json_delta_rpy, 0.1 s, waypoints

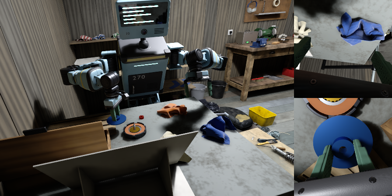R 530 -250 89, 0 0 -100, 89 -45 0, 37. L 588 195 173, 52 -8 -85, 14 99 -1, 110. Base. Camera 1360 -221 558, -90 16 -42, 20 98 -7

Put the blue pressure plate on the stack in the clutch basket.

{"right": {"position": {"x": 17.2, "y": 32.4, "z": 1.0}, "rotation": {"roll": 0.0, "pitch": -0.1, "yaw": -0.6}, "grip": 0.00}, "left": {"position": {"x": -0.3, "y": 0.5, "z": -0.9}, "rotation": {"roll": -0.3, "pitch": 0.0, "yaw": 0.3}}}
